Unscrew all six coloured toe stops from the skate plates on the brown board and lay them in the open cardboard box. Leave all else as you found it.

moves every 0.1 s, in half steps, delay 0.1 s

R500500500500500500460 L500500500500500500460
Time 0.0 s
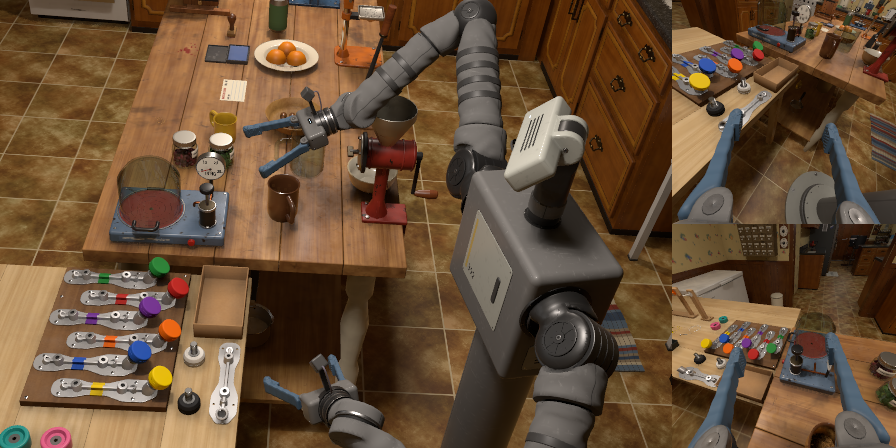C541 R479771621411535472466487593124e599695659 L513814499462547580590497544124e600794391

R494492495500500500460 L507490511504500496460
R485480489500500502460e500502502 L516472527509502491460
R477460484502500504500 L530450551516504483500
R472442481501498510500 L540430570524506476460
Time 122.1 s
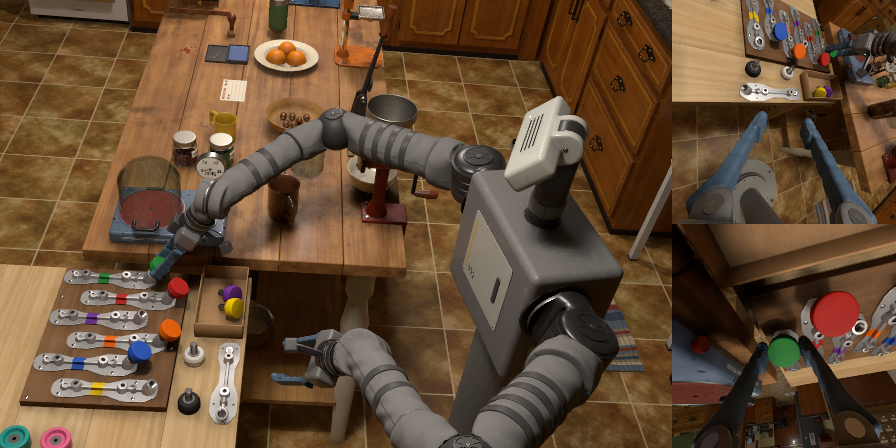C541 R427836588448586499499499400046e526760636 L505809500448570548527460588053e570736396

R500498502574394501500
R500498502580386501500
R498498502582382501500e496486498
R498498502582382501500e498484500
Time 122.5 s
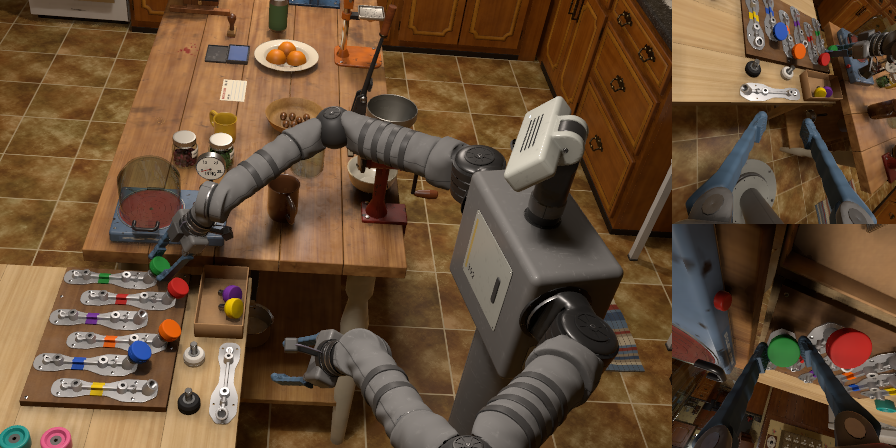C541 R427836588447585504550535421046e525758635 L505809500448570548527460588053e570736396

R498498502582382501500e500484502
R498496502582382501500e502486504
R498496502582382501500e503484506
R498494502582382501500
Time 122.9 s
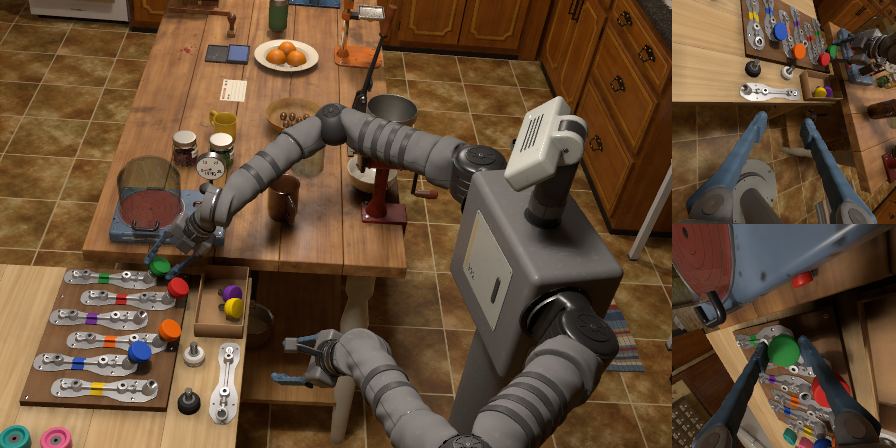C541 R427836589443582506582557493046e525756635 L505809500448570548527460588053e570736396

R500494500582382501500
R500494500582382501500
R500492500582382501500
R500492500582382501500e503474506
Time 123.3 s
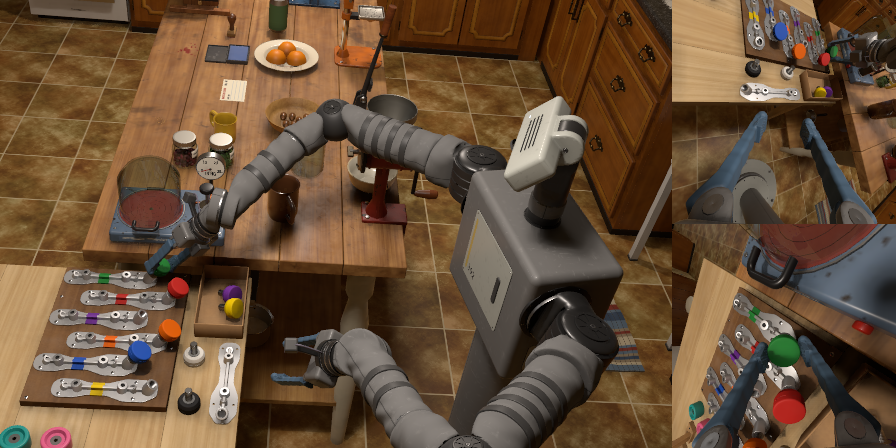C541 R427836589439579504558541570046e526753636 L505809500448570548527460588053e570736396

R500492500582382501500e502470504
R500492498582382501500e502468502
R500492498582382501500e500468500
R502492498582382501500
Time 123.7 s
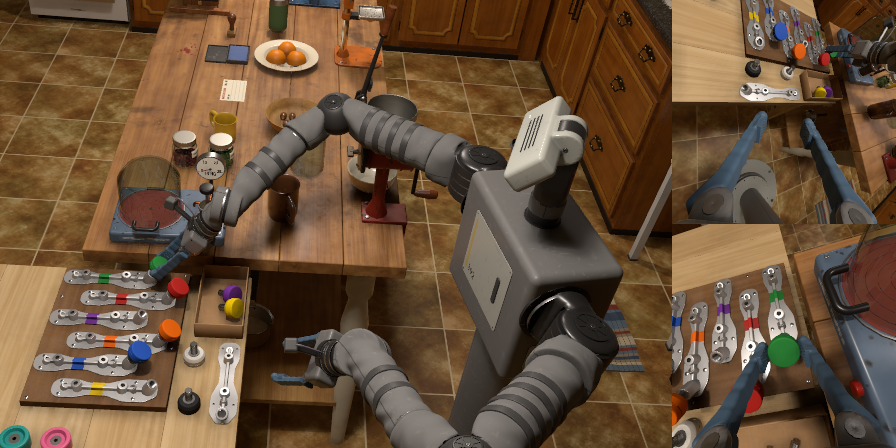C541 R427836588438578499496498600046e526749637 L505809500448570548527460588053e570736396

R502492498582382501500
R502492498578388501500
R502492498556420501500
R502492498530456501500
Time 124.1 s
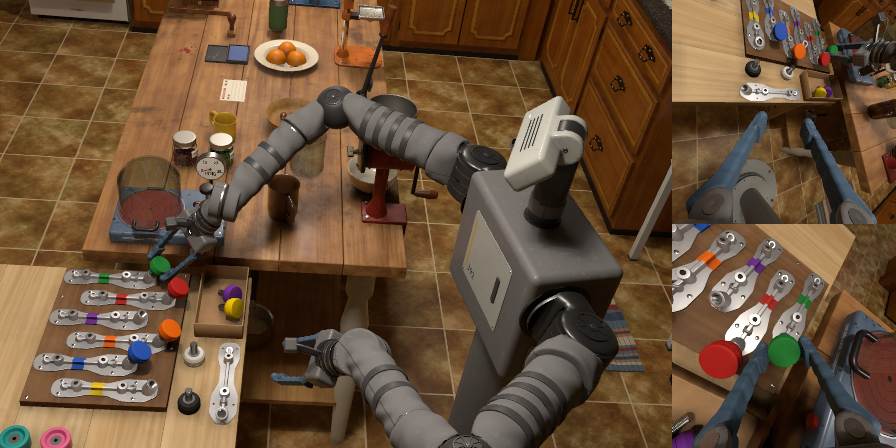C541 R427836588440580494437456564046e526745636 L505809500448570548527460588053e570736396

hold
hold
hold
hold
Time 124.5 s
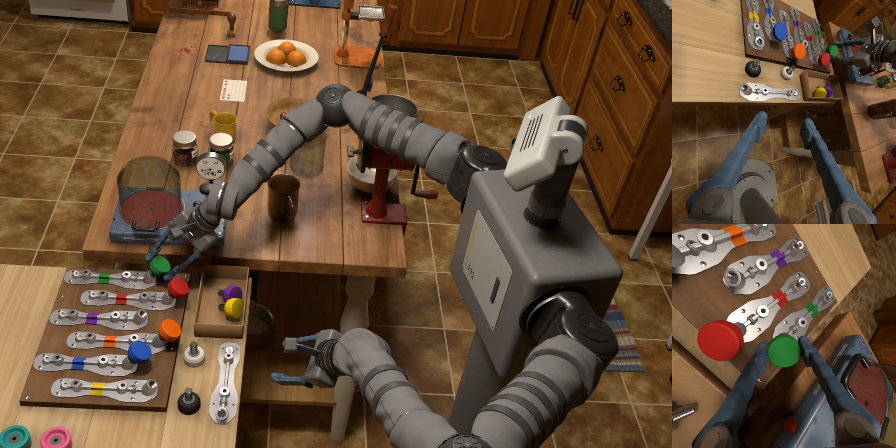C541 R427836588441580494426449545046e525743635 L505809500448570548527460588053e570736396

R502492498498502502510
R502492498492512501500
R500492498470544499500
R500492498444582499500
R500494500426608497500e502518504
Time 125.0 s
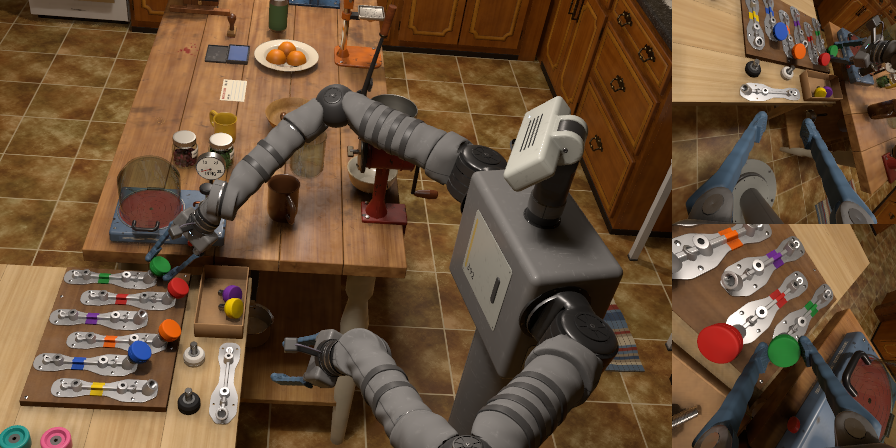C541 R427836588440580494430452553047e525744636 L505809500448570548527460588053e570736396

R503508506420618495500
R502508504418620495500
R500506502416622495500
R500506502416622497500
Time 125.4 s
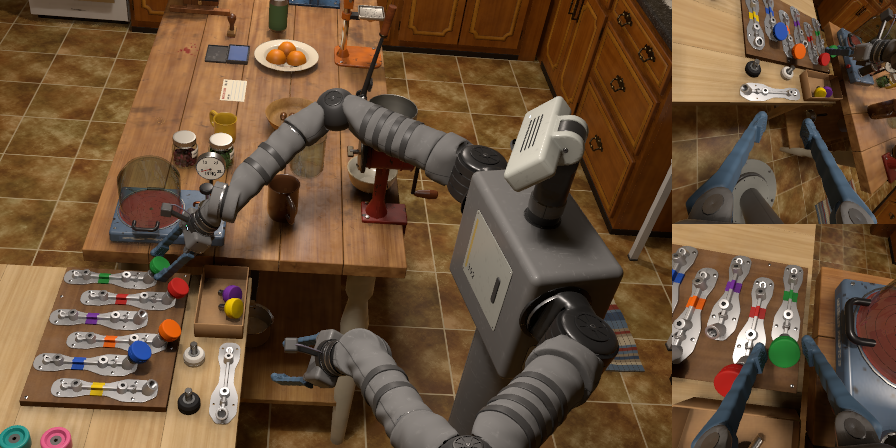C541 R427835588439579498481488597056e526747636 L505809500448570548527460588053e570736396

R500504502414622496500e498518498
R500502502414620498500
R500502502414620498500
R500502502416620499500
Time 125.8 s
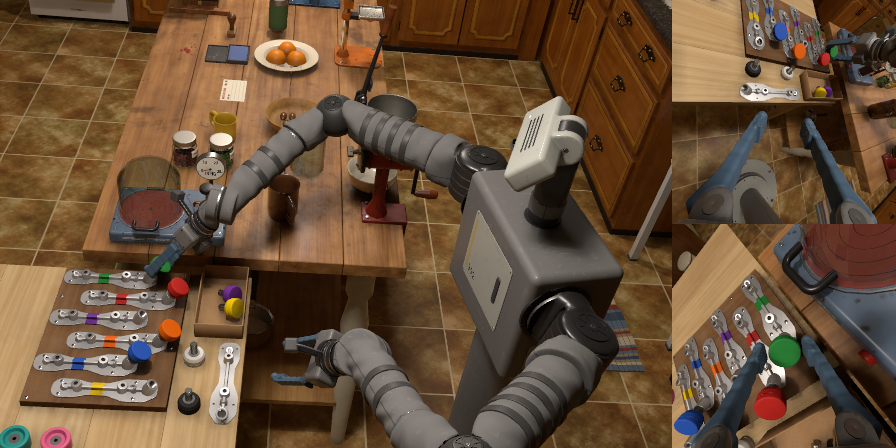C541 R427836588441581501549535580056e526751636 L505809500448570548527460588053e570736396

R500502500416622499500
R500500500416622499500e498512496
R500500498416622499500
R500500500418622499500
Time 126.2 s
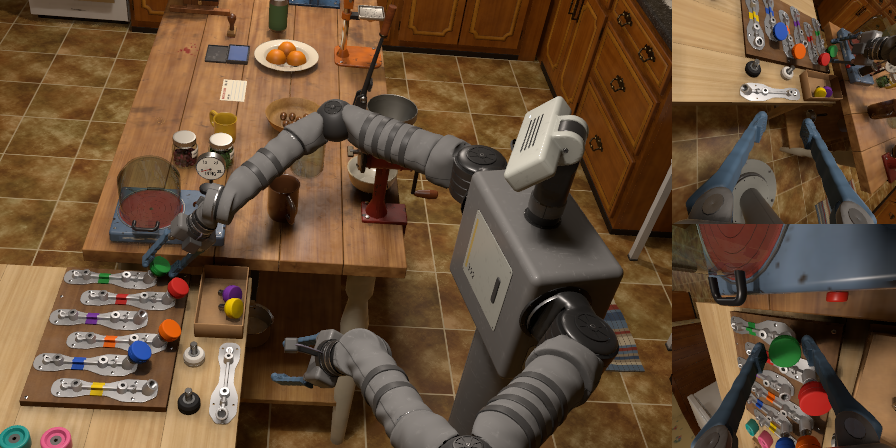C541 R427836589443582502582557506056e526754636 L505809500448570548527460588053e570736396

R502502500418622497500
R502502500418622497500
R500500500418622497500e500508500
R500500500416622495500e502506500
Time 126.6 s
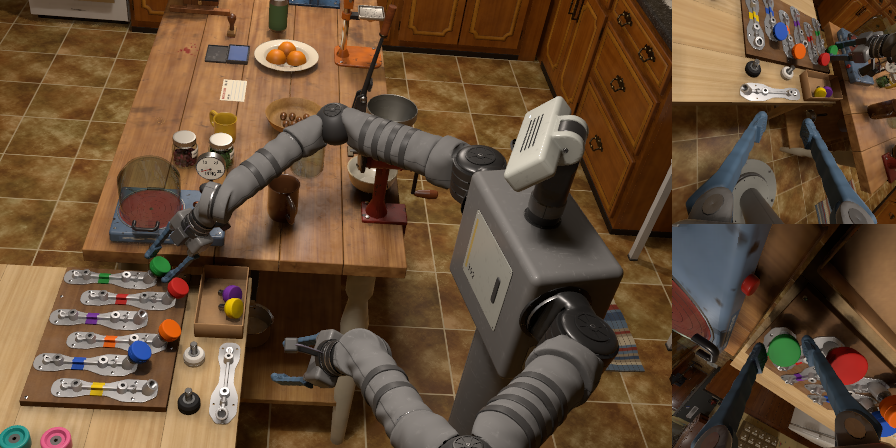C541 R427836589445584502557539428056e526757636 L505809500448570548527460588053e570736396

R500500498420614495500e502506502
R500500498442582497500
hold
hold
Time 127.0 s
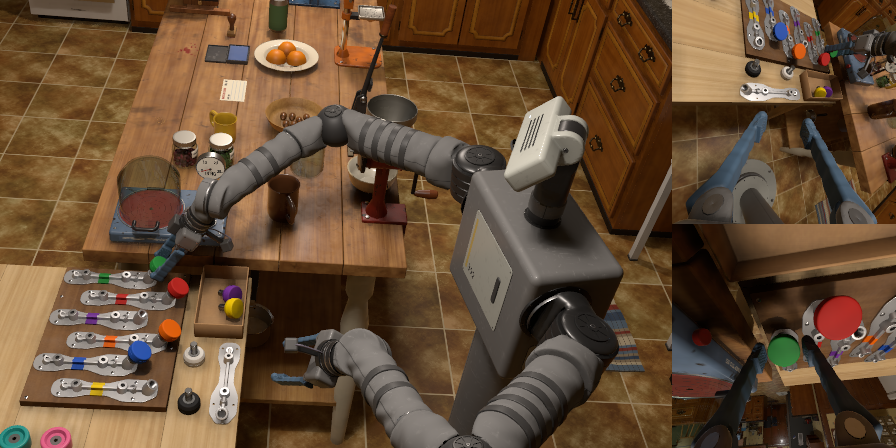C541 R427836588448585499499498400056e526758636 L505809500448570548527460588053e570736396

R500500500
hold
R500500500500500500500
hold
R500500500500500500481
R500500500502498500500
R500500500506490501500
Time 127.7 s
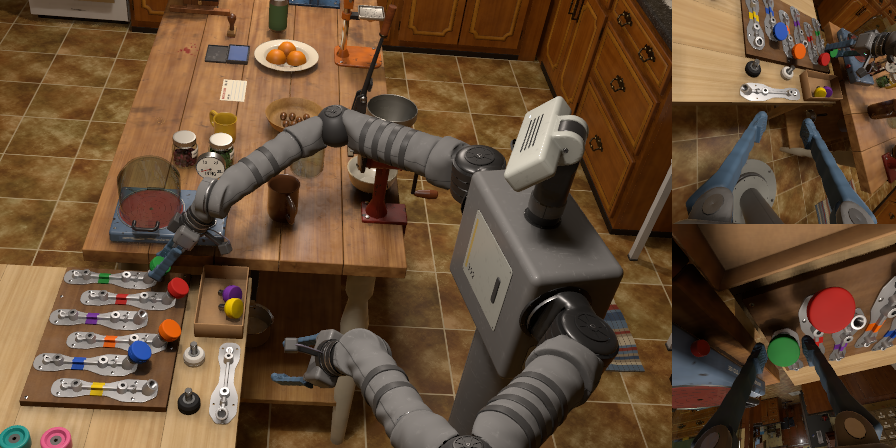C541 R427836588448585499492493401056e526758636 L505809500448570548527460588053e570736396

R500500500514480499500
R500500500530458501500
R500500500550428500500
R500500500568402500500
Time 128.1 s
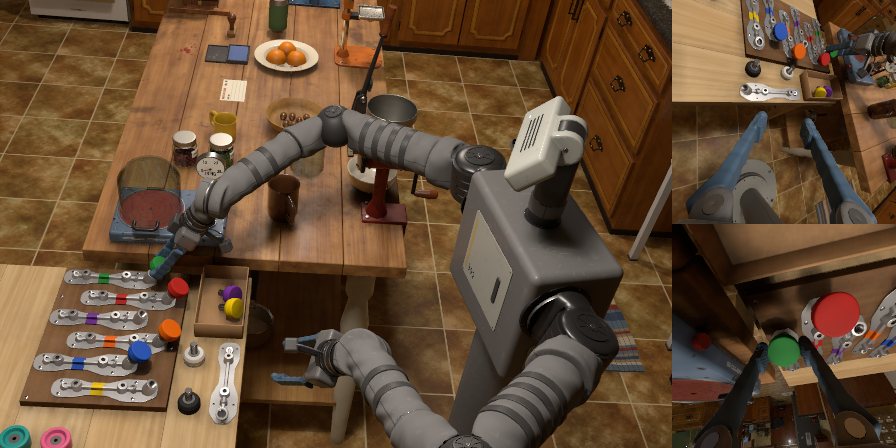C541 R427836588448586499503501400046e526758636 L505809500448570548527460588053e570736396

R500500502578388501500e493486491
R500500502582384501500
R500498502582382501500
R500498502582382501500
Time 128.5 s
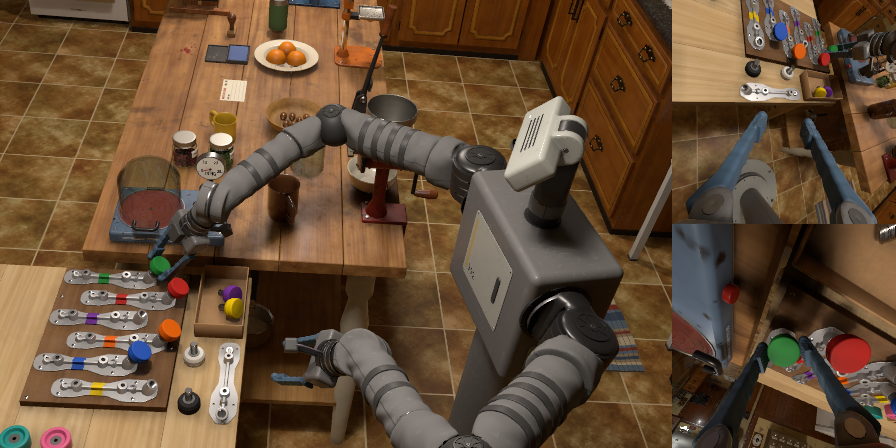C541 R427836588447585504557539428046e525756635 L505809500448570548527460588053e570736396

R500498502582382501500
R500496502582382501500e502482504
R500496502582384501500e502480504
R498494502584382501500e503478506
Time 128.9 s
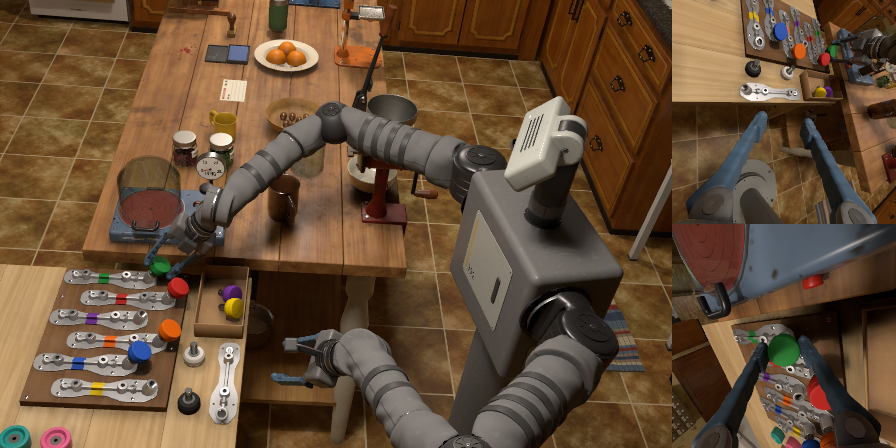C541 R427836588443582505582557504046e525754635 L505809500448570548527460588053e570736396

R498494502582382501500e505480508
R498492502582382503500e505478508
R498492502582382503500
R498492500582382503500
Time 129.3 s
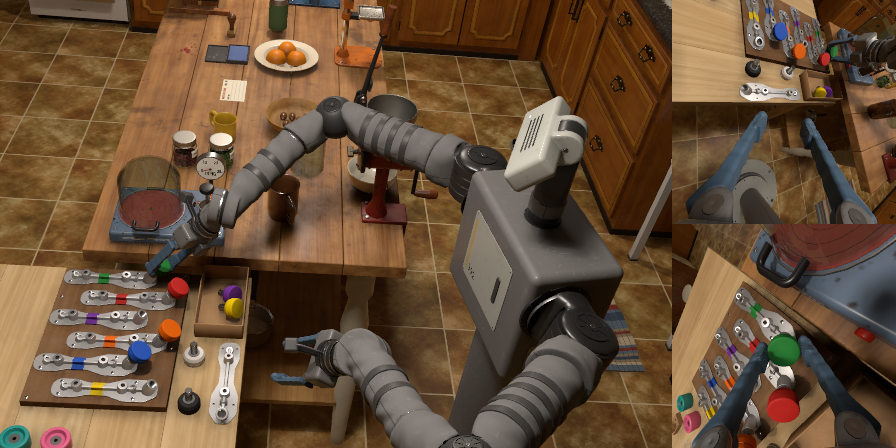C541 R427836588439579503552537577046e525751636 L505809500448570548527460588053e570736396

R498490500582382503500
R500490500582382503500
R500490498582382503500
R500490498582382503500e497464494
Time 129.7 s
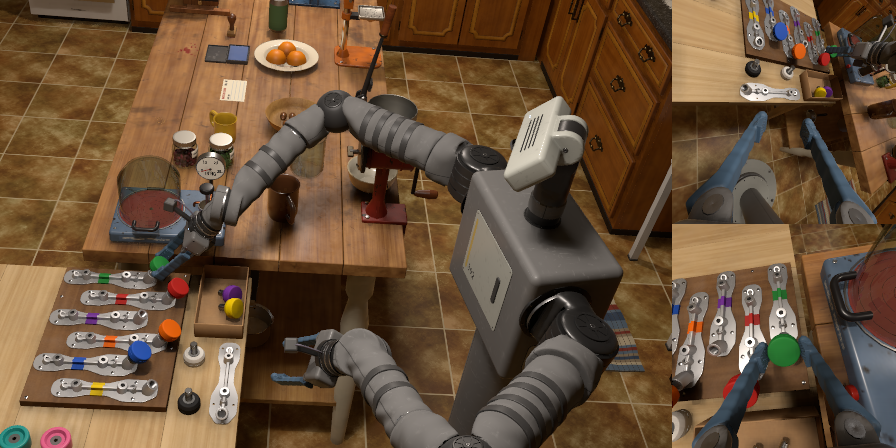C541 R427836589438578499487492599046e526748637 L505809500448570548527460588053e570736396

R500490498582382501500
R500490498566402502500
R500490496542438502500
hold
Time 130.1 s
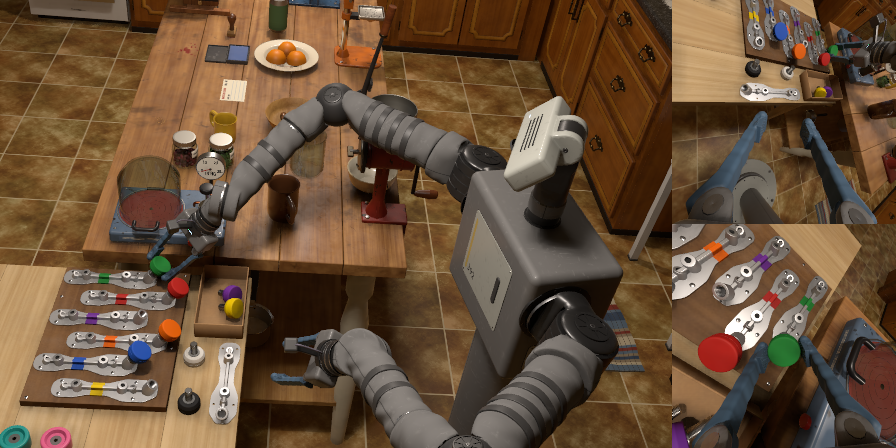C541 R427836589440580494433453557046e525742635 L505809500448570548527460588053e570736396

hold
hold
hold
R500492496496502500510
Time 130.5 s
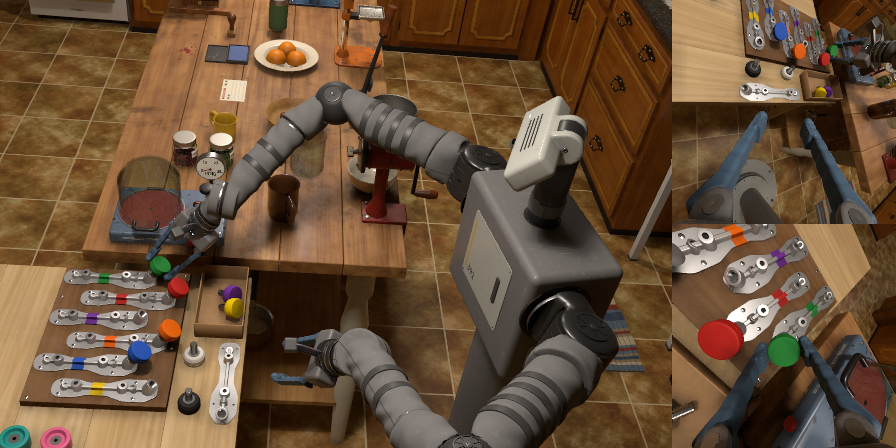C541 R427836589441580494426449544046e525741634 L505809500448570548527460588053e570736396

R500492496490512501500e505512510
R500492496468546499500e509526515
R500492498444582497500
R504504504426608495500
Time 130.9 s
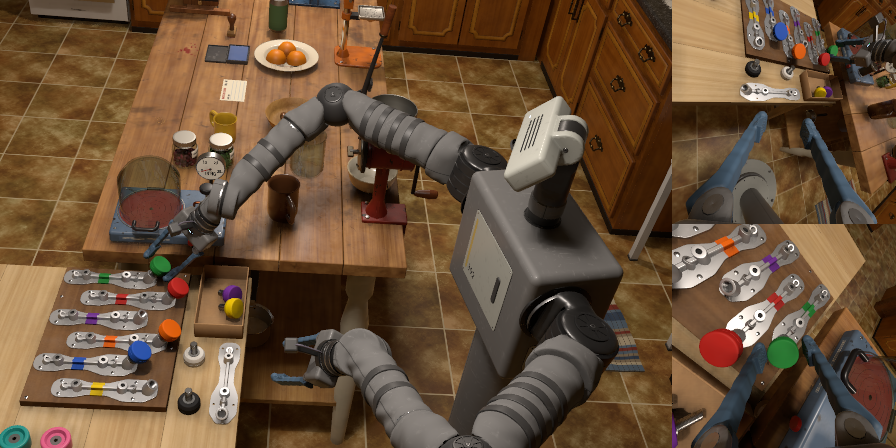C541 R427834588440579494434454559056e525743635 L505809500448570548527460588053e570736396

R502506504420618495500
R500506502418620495500
R500504502416622497500
R498504502416622497500e498520498
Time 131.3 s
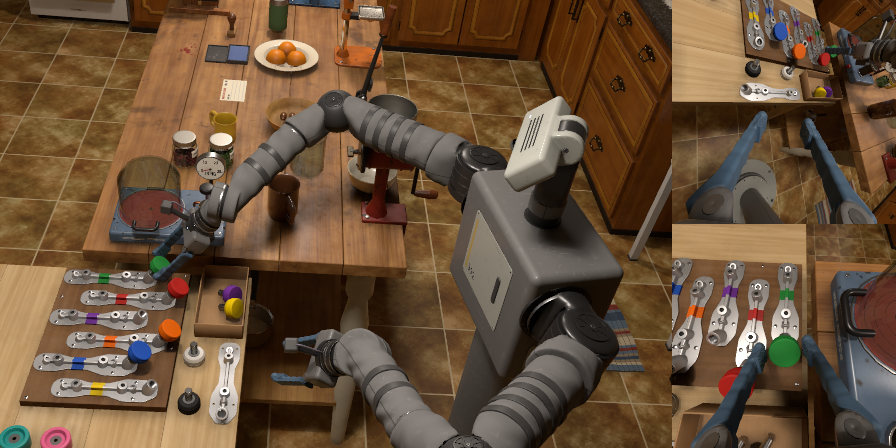C541 R427835588440580499490494599056e526748637 L505809500448570548527460588053e570736396

R500502502416620497500e498516498
R500502500416620499500e498516498
R500502500414620498500e500518498
R500502502416622499500e500518500
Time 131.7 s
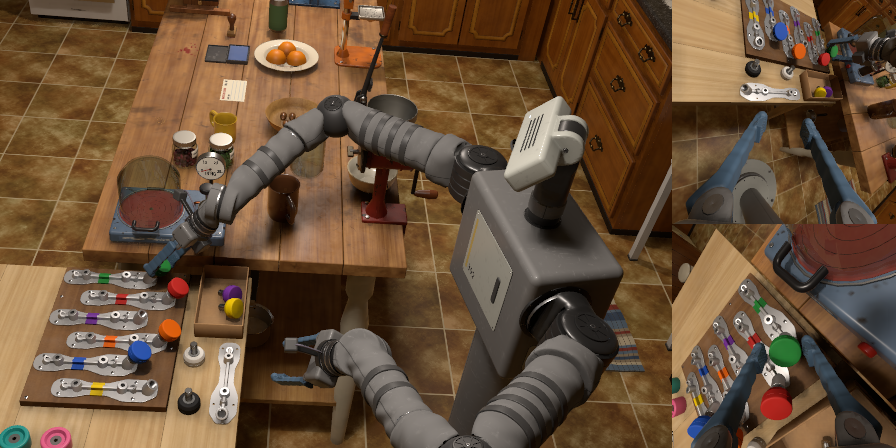C541 R427835588441581501555539573056e526751636 L505809500448570548527460588053e570736396

R500502502416622499500e500516498
R500502500416622499500e500516498
R500502500416622499500e500514498
R500500500418622499500
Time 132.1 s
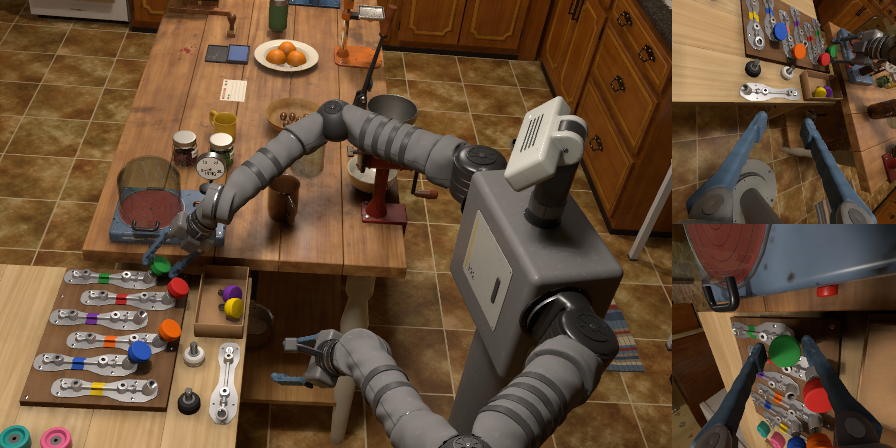C541 R427836589443582502582557496056e526754636 L505809500448570548527460588053e570736396

R502500500418622497500
R500500498418622497500
R500500500418622497500
R500500498416622497500e502508502
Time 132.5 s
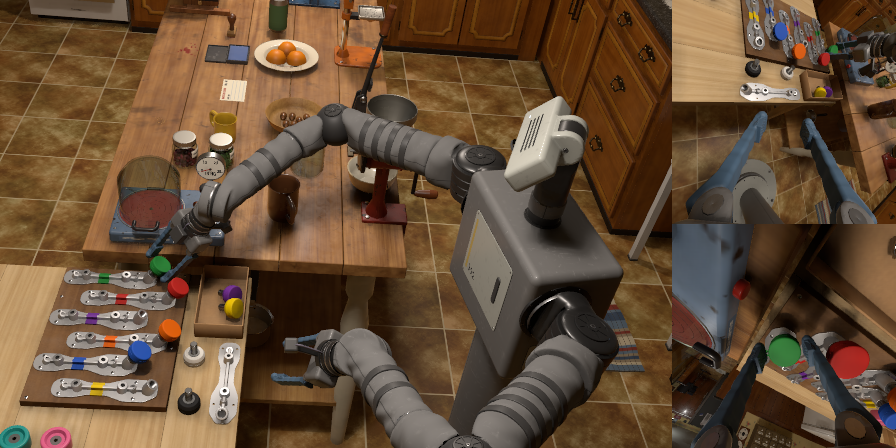C541 R427836589446584502551535421056e526757636 L505809500448570548527460588053e570736396

R500500500420614495500
R502500500442582497500
R500500500470544497500
R500500498
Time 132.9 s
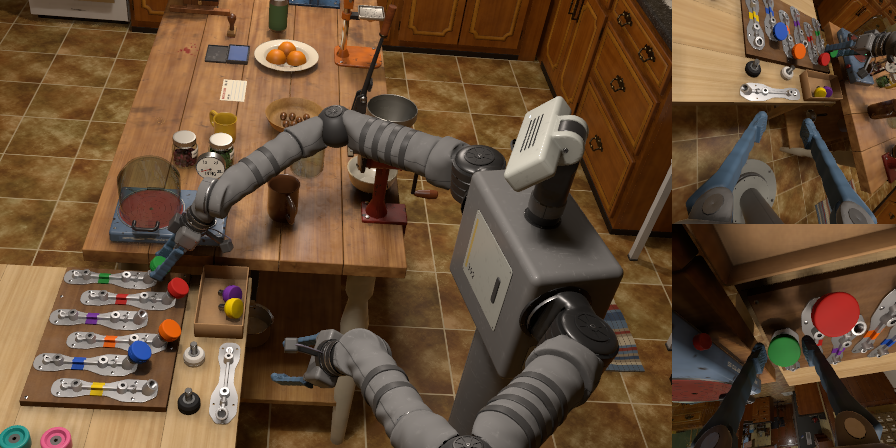C541 R427836589448585499496496400056e526758636 L505809500448570548527460588053e570736396

hold
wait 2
R500500500502498500481
R500500500504494500500
R500500500510486501500
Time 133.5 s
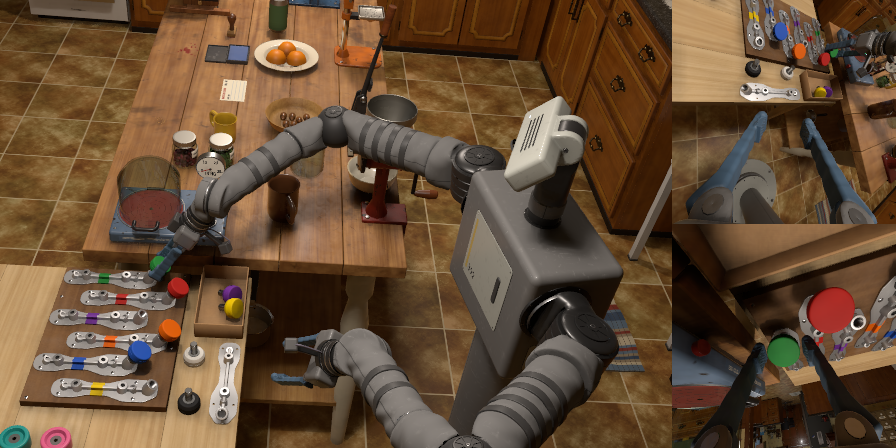C541 R427836588448586499492494400056e526758636 L505809500448570548527460588053e570736396

R500500500520472502500
R500500500540444502500
R500500500560414501500
R500498502574394501500
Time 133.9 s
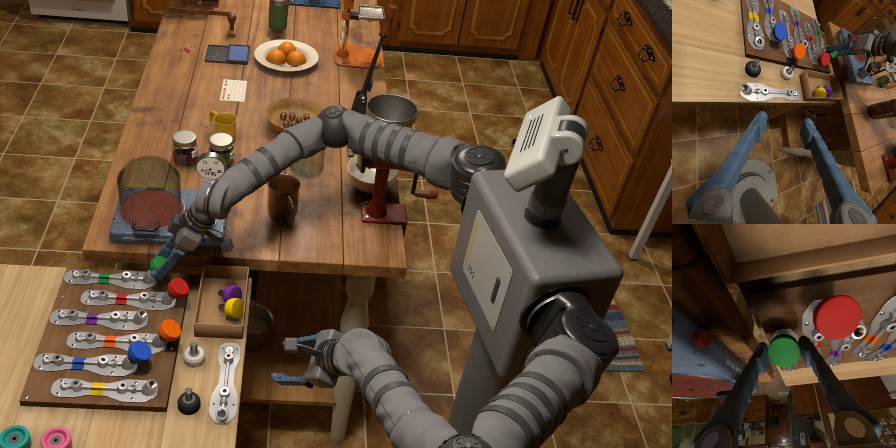C541 R427836588448585500508505400046e526758636 L505809500448570548527460588053e570736396

R500498502580386501500e495484493
R500498502582384501500e494482495
R500498502582382501500
R500498502584382501500
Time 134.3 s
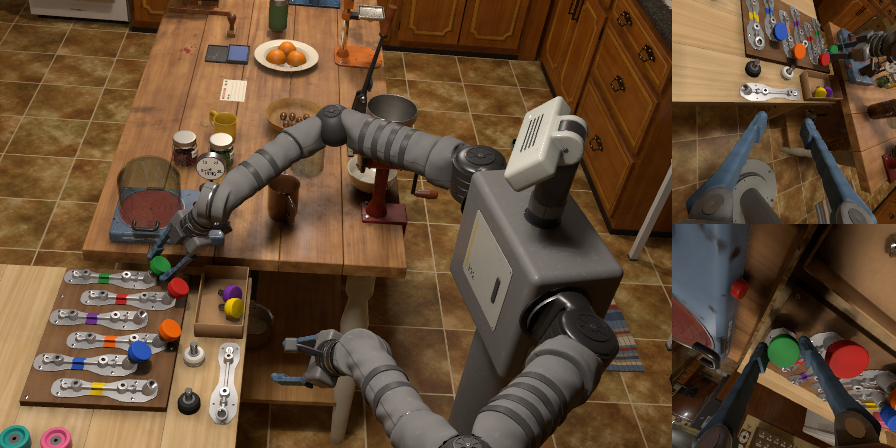C541 R427836588446584504563543435046e525756635 L505809500448570548527460588053e570736396

R500496502584382501500
R498496502582382501500
R498494502582384501500e501480506
R498494502582384501500e503478506
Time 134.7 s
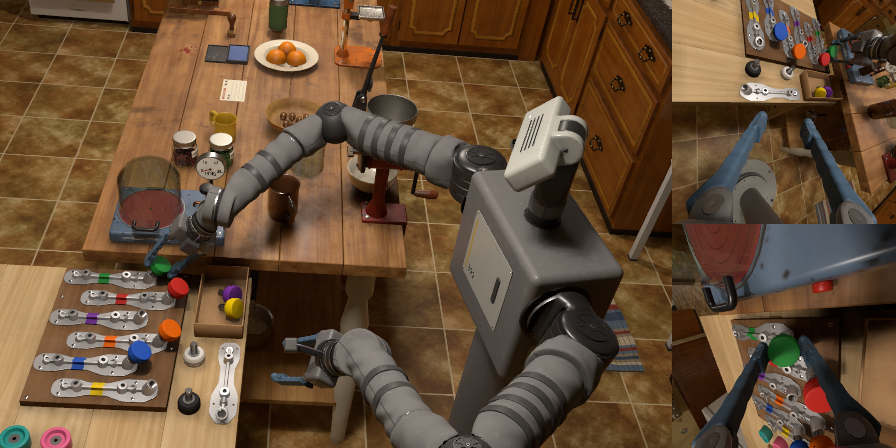C541 R427836588442581505581557514046e525755635 L505809500448570548527460588053e570736396

R498494502582382501500e503476506
R500492502584382501500e505478508
R500492500584382503500e503476506
R500492500582382503500
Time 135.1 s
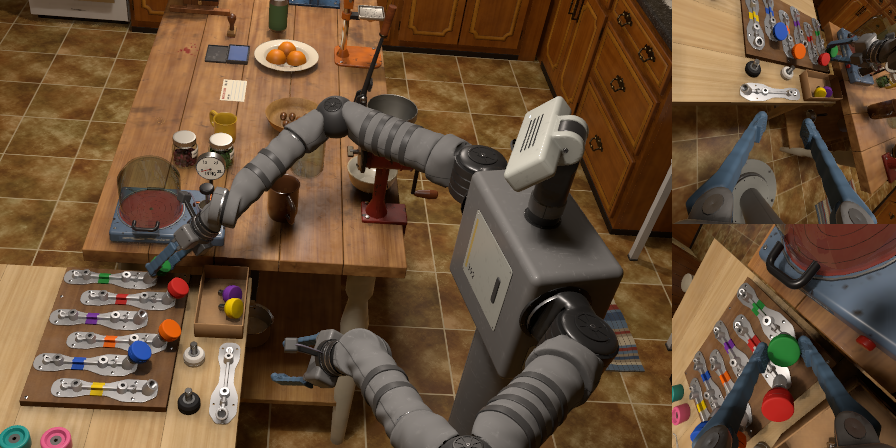C541 R427836588439579503545532583046e526751636 L505809500448570548527460588053e570736396

R500490500582382503500
R500490498582382501500
R500490498582382501500
R500490498582382503500
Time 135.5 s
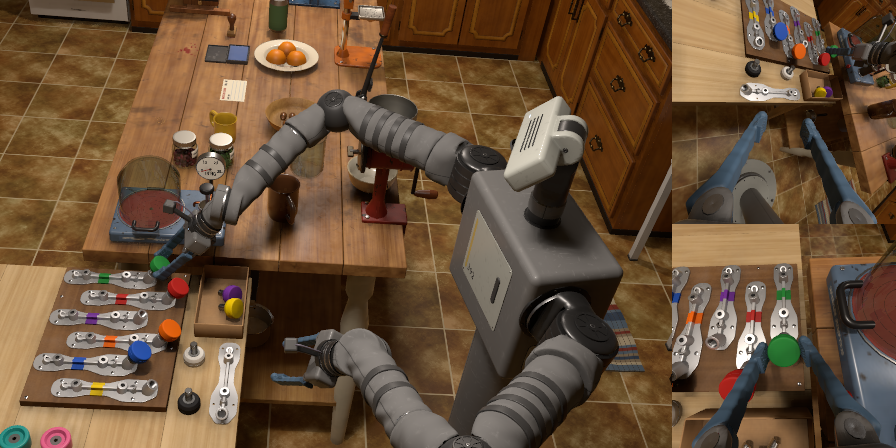C541 R427836589438578498479486597046e526747637 L505809500448570548527460588053e570736396

R500490498576388503500e495464490
R502492498554420503500
hold
R502492498510484501500
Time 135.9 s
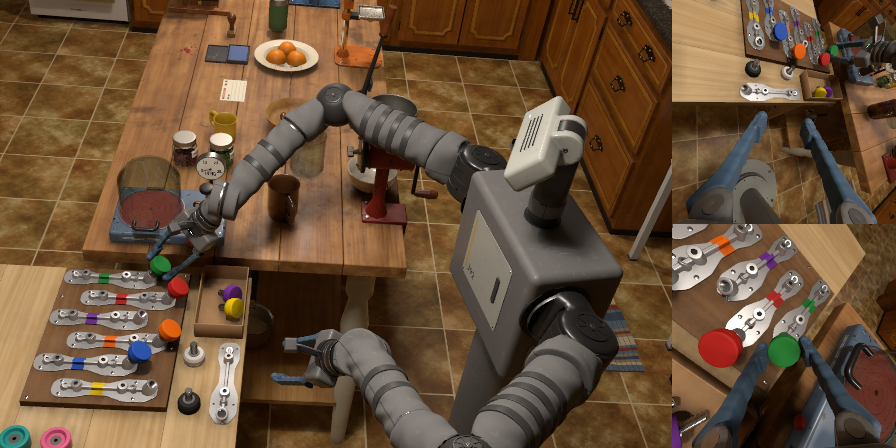C541 R427836589440580494430451552046e525742635 L505809500448570548527460588053e570736396

hold
hold
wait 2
R500492498498502500510
R500492498492512501500
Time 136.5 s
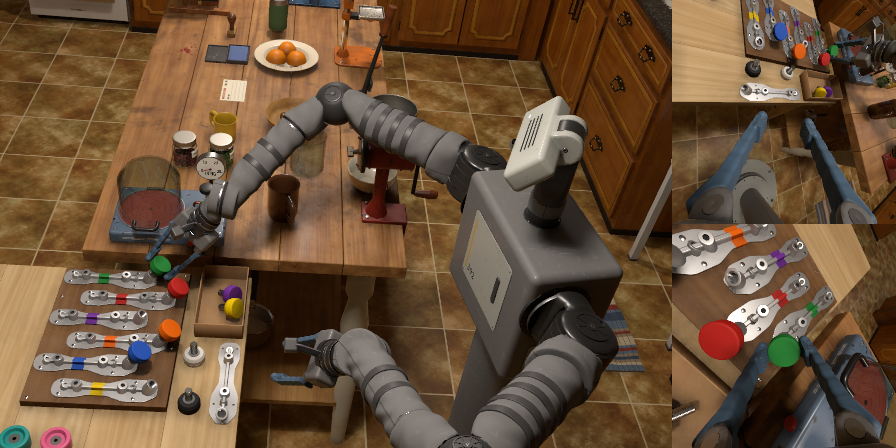C541 R427836589441580493426449545046e525742635 L505809500448570548527460588053e570736396

R500492498470544499500e505516510
R504500502446580497500e509536515
R502508504428608496500
R500506504420618495500
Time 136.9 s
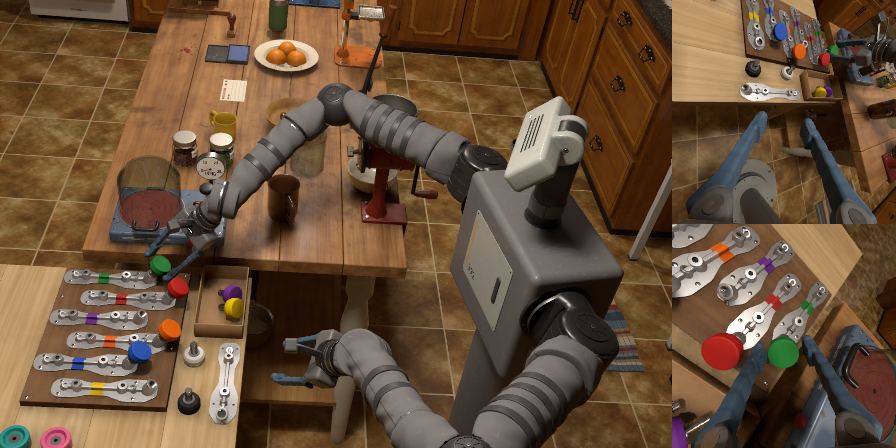C541 R427834588439579494438457566056e526744636 L505809500448570548527460588053e570736396

R500504502416620495500
R500504502416622497500
R500504502416622497500
R500502500416622497500
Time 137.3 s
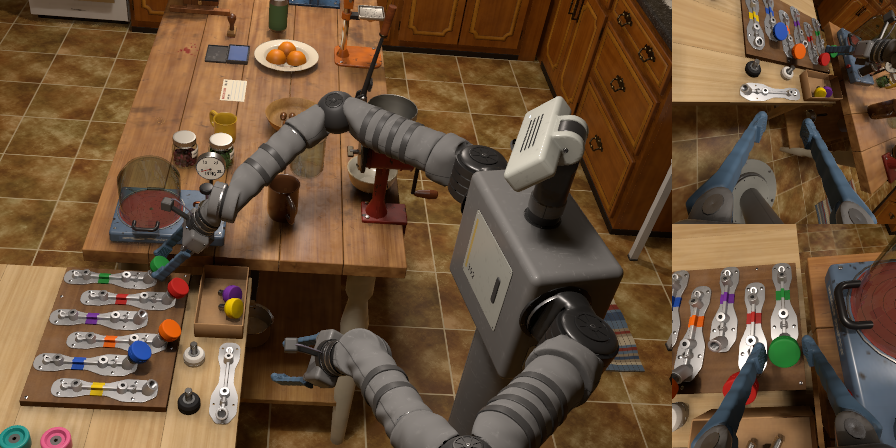C541 R427835588440580499499500600056e526750637 L505809500448570548527460588053e570736396

R500502500414620498500e498516498
R500502500414620498500e500514498
R498502500416620499500e500514498
R500502500416620499500e500516498
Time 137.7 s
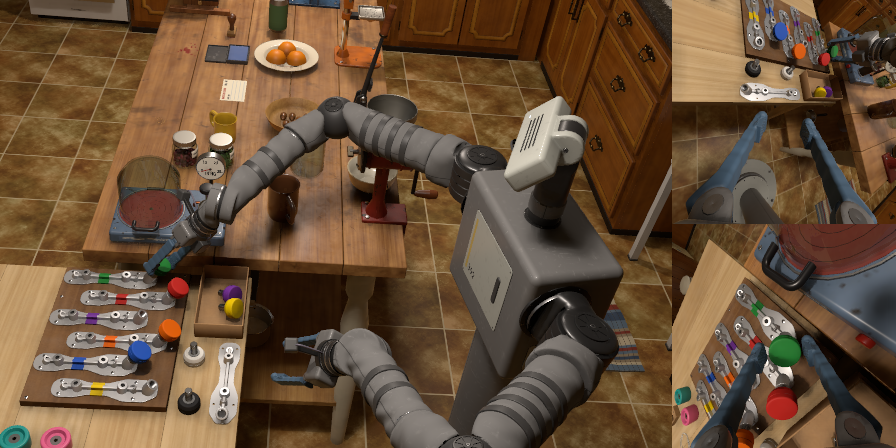C541 R427835588441581501562544565056e526753637 L505809500448570548527460588053e570736396

R500502500416622499500e500514498
R500500500416622499500
R502502500418622499500
R500500500418622497500
